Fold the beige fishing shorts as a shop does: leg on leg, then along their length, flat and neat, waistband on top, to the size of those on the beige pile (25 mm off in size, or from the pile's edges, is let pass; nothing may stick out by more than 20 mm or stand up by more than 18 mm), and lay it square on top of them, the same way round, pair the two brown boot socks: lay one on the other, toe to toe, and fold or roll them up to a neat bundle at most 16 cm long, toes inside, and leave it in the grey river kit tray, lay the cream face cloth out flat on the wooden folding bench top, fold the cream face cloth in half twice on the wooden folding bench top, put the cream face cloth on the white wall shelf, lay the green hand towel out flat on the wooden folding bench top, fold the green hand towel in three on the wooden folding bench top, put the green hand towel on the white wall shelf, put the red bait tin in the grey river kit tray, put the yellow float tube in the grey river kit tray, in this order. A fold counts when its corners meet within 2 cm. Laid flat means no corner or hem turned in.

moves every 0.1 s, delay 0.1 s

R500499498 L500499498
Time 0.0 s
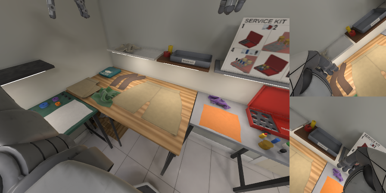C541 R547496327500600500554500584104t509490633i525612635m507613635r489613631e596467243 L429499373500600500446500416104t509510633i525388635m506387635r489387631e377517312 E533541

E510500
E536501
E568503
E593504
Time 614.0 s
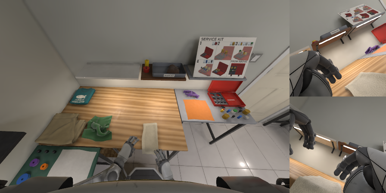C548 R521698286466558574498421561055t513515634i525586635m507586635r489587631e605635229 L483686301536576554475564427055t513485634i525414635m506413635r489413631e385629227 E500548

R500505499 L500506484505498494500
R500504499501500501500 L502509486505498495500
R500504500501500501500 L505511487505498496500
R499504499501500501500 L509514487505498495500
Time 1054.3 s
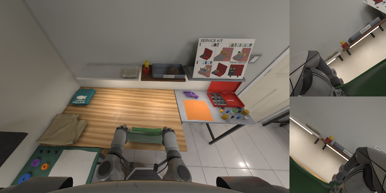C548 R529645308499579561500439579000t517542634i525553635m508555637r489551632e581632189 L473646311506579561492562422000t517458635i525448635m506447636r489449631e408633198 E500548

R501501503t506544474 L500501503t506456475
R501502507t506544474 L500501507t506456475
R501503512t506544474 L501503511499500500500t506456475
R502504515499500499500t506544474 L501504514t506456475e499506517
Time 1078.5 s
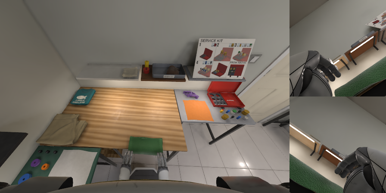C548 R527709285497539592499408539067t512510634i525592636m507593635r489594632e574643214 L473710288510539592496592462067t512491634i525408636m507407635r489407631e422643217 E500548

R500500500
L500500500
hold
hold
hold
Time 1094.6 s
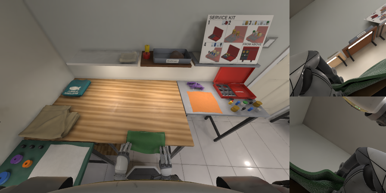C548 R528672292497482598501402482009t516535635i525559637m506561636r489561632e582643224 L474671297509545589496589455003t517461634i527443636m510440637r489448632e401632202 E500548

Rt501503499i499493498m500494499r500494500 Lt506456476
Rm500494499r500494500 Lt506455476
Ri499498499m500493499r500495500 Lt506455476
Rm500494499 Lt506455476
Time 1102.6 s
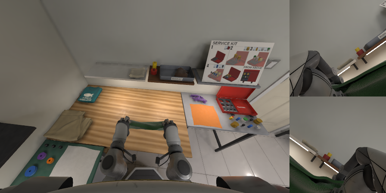C547 R530636318498566575498425566002t516536635i526553635m508555636r489552632e589634200 L475636321507567574494574433003t517462634i526444636m510440637r489448631e422637197 E500548

Rt507549474 Lt506455476 B526500552
Rt507549474 Lt506455476 B519500538
Rt507549474 Lt506455476 B510500519
R499498495500500500500t507549474 Lt506455476
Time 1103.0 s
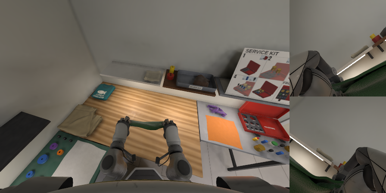C548 R530636316498567574498426567002t516536635i525553635m508555636r489552632e589634196 L475636320507567574494574433003t517462634i526444636m511440637r489448631e422636194 E500548

Rt507549474 Lt506455476
Rt507549474 Lt506455476
Rt507549474 Lt506455476
Rt507549474 Lt506455476
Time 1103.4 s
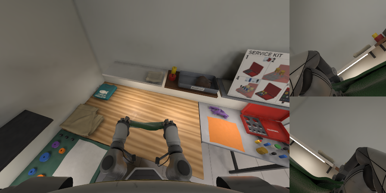C548 R530636317498567574499426567002t516536635i525553635m508555636r489552632e588634199 L475636321507567574494574433003t517462634i526444636m511440637r489448631e422637196 E500548

Rt507549474 Lt506455476
Rt507549474 Lt506455476
Rt507549474 L500499499t506455476
Rt507549474 Lt506455476
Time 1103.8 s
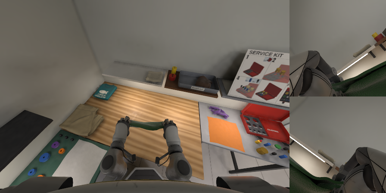C548 R530636317498567574499426567002t516536635i525553635m508555636r489552632e588634198 L475636320507567574494574433003t517462634i526444636m511440637r489448631e422636196 E500548

Rt507549474 Lt506455476
Rt507549474 Lt506455476
Rt507549474 Lt506455476
Rt507549474 Lt506455476 E503496
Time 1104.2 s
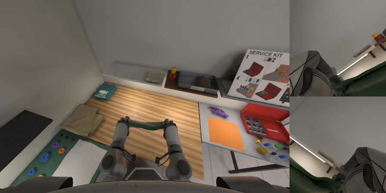C548 R530636317498567574499426567002t516536635i525553635m508555636r489552632e588634198 L475636321507567574494574433003t517462634i526444636m511440637r489448631e422637196 E500548

Rt507549474 Lt506455476 E513479
Rt507549474 Lt506455476 E526458
Rt507549474 Lt506455476 E533446
Rt507549474 Lt506455476 E528454
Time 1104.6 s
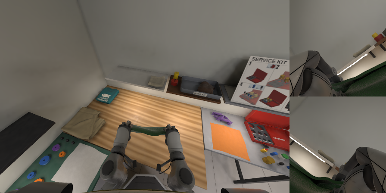C544 R534637315501567574501426567002t516536635i525553635m508555636r489552632e587636193 L479637321510567573491574434003t517462634i526444636m511440637r489448631e421638198 E502544

Rt507549474 Lt506455476
Rt507549474 Lt506455476
Rt507549474 Lt506455476
Rt507549474 Lt506455476
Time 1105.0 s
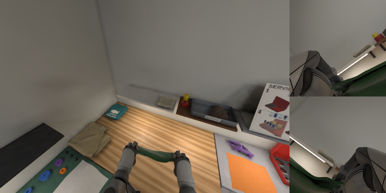C535 R542640309508567574508426566002t516536635i525553635m508555636r489552632e583639184 L488641320517567572485574435003t517462634i526444636m511440637r489448631e418641204 E508535

Rt507549474 Lt506455476
Rt507549474 Lt506455476
Rt507549474 Lt506455476
Rt507549474 Lt506455476
Rt507549474 Lt506455476
Rt507549474 Lt506455476
Rt507549474 Lt506455476
Rt507549474 Lt506455476
Rt507549474 Lt506455476
Rt507549474 Lt506455476
Rt507549474 Lt506455476
Rt507549474 Lt506455476
Rt507549474 Lt506455476
Rt507549474 Lt506455476
Rt507549474 Lt506455476
Rt507549474 Lt506455476
Rt507549474 Lt506455476
Rt507549474 Lt506455476
Rt507549474 Lt506455476
Rt507549474 Lt506455476
Rt507549474 Lt506455476
Rt507549474 Lt506455476
Rt507549474 Lt506455476
Rt507549474 Lt506455476
Rt507549474 Lt506455476
Rt507549474 Lt506455476
Rt507549474 Lt506455476
R500497503t507549474 L500497503t506455476
R500494508t507549474 L500494508t506455476
R500491515499500500500t507549474 L500491516499500500500t506455476
R500487521498500500500t507549474 L500488522498501500500t506455476
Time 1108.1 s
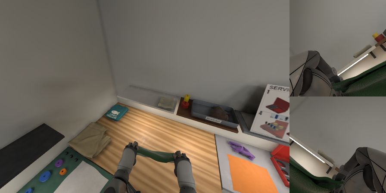C534 R542640311508567574508426566002t516536635i525553635m508555636r489552632e582640185 L488640322517567572484574435003t517462634i526444636m511440637r489448631e419642206 E508535

R500486524498501500500t507549474 L500486524498501501500t506455476
R500485524498501500500t507549474 L499484525t506455476
R499485523t507549474 L499484524499500501500t506455476
R499484522499500500500t507549474e497509535 L499484523498501500500t506455476
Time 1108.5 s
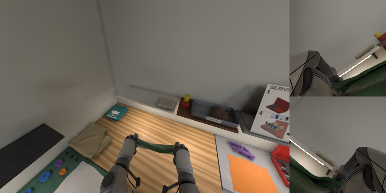C535 R542634320509569572509428568002t516536635i525553635m508555636r489552632e579645196 L488634332518569570483573433003t517462634i526444636m511440637r489448631e419646220 E508535

R499485522498500500500t507549474e497508536 L499485523t506455476
R498485522t507549474e495507537 L499485523499500501500t506455476
R497485522499501500500t507549474e494506536 L498485523499500501500t506455476
R497484521499501500500t507549474 L497484523498501500500t506455476
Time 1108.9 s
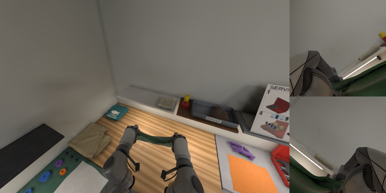C535 R541628330508571570509429570002t516536635i525553635m508555636r489552632e577649210 L488628342518570569482571432003t517462634i526444636m511440637r489448631e417648236 E508535

R497484521498501500500t507549474 L497484523t506455476
R497485521t507549474e500500539 L497485523499500501500t506455476e495495537
R497485521498500500500t507549474e509497543 L497485523499500501500t506455476
R497485521t507549474e508496542 L496485523498501501500t506455476
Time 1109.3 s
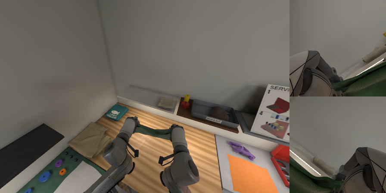C535 R540622340509572569510431571002t516536635i525553635m508555636r489552632e575650226 L487622352519572567481569431003t517462634i526444636m511440637r489448631e416647251 E508535

R496485521499500500500t507549474e505495541 L496486522t506455476
R495485520499501500500t507549474e507492542 L496485522499501500500t506455476
R495486520498501500500t507549474e504491540 L495485522499500500500t506455476
R495486520t507549474e497492535 L495485522498501501500t506455476
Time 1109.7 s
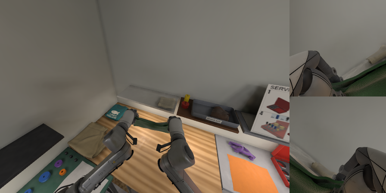C535 R538617349509574567511432573002t516536635i525553635m508555636r489552632e578647243 L485617362519574565479568429003t517462634i526444636m510440637r489448631e413644265 E508535

R494485519498501500500t507549474e497490535 L494485522t506455476
R492484519498501500500t507549474e502486539 L493484522499501501500t506455476
R492483519498501500500t507549474e500485538 L492484522499501500500t506455476
R492483519t507549474e499485537 L493484522498502500500t506455476
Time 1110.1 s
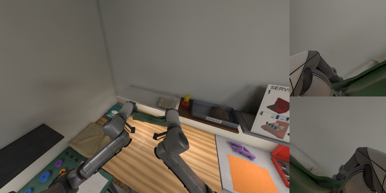C535 R536611358510575565512434574002t516536635i525553635m508555636r489552632e578643258 L482611372519575563478566428003t517462634i526444636m510440637r489448631e411639277 E508535

R490483519498501501500t507549474e501482538 L492483522t506455476
R490483519t507549474e504479539 L491482522499501501500t506455476
R490483519498501500500t507549474e504477538 L490482522499501501500t506455476
R490483518498501500500t507549474e498478534 L490483521498502501500t506455476
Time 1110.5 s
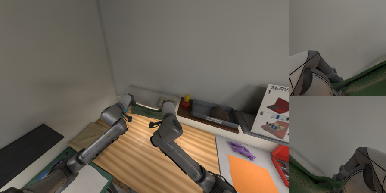C535 R532604366511577563513436576002t516536635i525553635m508555636r489552632e578636274 L479604382520577561476564427003t517462634i526444636m510440637r489448631e407631288 E508535

R489482518t507549474e496478531 L490483522t506455476
R489484518499501501500t507549474e498477530 L490484522499501500500t506455476
R490485519498501501500t507549474e496477528 L490484522498501500500t506455476
R490485519498501500500t507549474e495477526 L490484522498502501500t506455476
